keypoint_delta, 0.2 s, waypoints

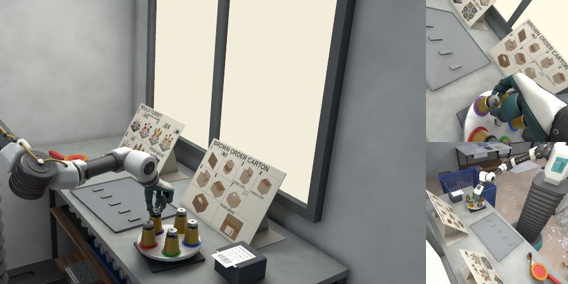R -144 694 1356, 0 100 0, 49 0 87, 21, tips 15 28 124, 24 64 125, 6 64 125, -10 40 65, -22 39 58. Base. Camera 827, 2 31 95, 100 -7 0

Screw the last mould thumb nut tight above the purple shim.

R500500500508500515492500487t504537484i497482494m499484492r500500497l501500497 B500500500
